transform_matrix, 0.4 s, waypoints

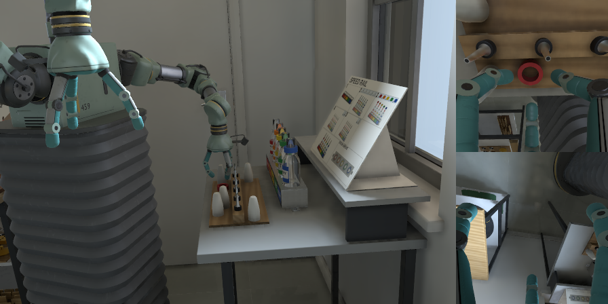R 378 -358 400, 0 0 -100, 0 100 0, 142, tips 0 -82 147, 71 41 147, -71 41 147. L 325 353 72, 0 0 -100, 75 -66 0, 55, tips 0 36 146, 31 -18 147, -31 -18 146. Base. Camera 828 -875 516, -35 90 -27, 94 34 -7
right matrix: -1.000 0.000 -0.001 0.378 0.000 1.000 0.002 -0.358 0.001 0.002 -1.000 0.400; gripper: 0.142; thumb: 0.000 -0.082 0.147; index: 0.071 0.041 0.147; middle: -0.071 0.041 0.147
left matrix: 0.660 0.751 -0.004 0.325 0.751 -0.660 0.002 0.353 -0.001 -0.004 -1.000 0.072; gripper: 0.055; thumb: 0.000 0.036 0.146; index: 0.031 -0.018 0.147; middle: -0.031 -0.018 0.146
base: 0.000 0.000 0.000

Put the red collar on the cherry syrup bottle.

right matrix: -1.000 0.000 0.000 0.378 0.000 1.000 0.002 -0.358 0.000 0.002 -1.000 0.400
left matrix: 0.660 0.751 -0.001 0.322 0.751 -0.660 0.001 0.356 0.000 -0.002 -1.000 0.024
